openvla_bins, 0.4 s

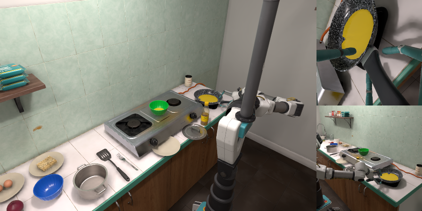R 555 -31 1862, -53 28 80, 47 88 0, 64, tips 0 -39 189, 33 19 189, -33 19 189. Base. Camera 1040, -1 -84 -54

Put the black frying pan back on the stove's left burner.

123 132 136 133 126 131 94 128 128 128 128 128 128 128 128 128 128 128 128
